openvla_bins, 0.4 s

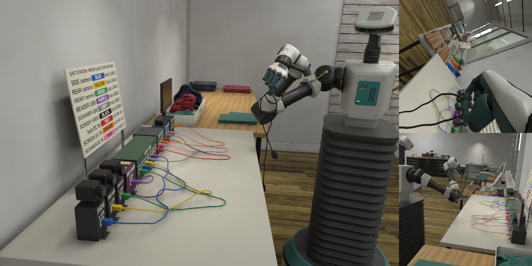R 257 -138 1156, -52 85 5, -8 1 -100, 0, tips 18 35 107, 20 49 107, 7 45 62, -10 43 56, -22 42 51. Base. Camera 1325, 2 -96 -28

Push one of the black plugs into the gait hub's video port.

126 77 112 109 112 144 1 128 128 128 128 128 128 128 128 128 128 128 128 128 128 128 128 128 128
